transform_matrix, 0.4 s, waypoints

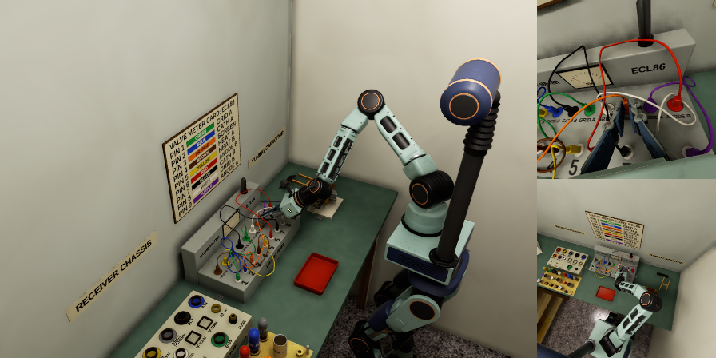R 586 186 104, 73 25 -64, 31 -95 -2, 11. Base. Camera -212 1305 1226, 47 -68 -56, -83 -56 0
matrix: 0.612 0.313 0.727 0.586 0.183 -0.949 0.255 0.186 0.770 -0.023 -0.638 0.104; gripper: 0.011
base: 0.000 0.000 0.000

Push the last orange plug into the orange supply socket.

matrix: 0.603 0.312 0.734 0.586 0.177 -0.950 0.259 0.186 0.778 -0.026 -0.628 0.088; gripper: 0.000
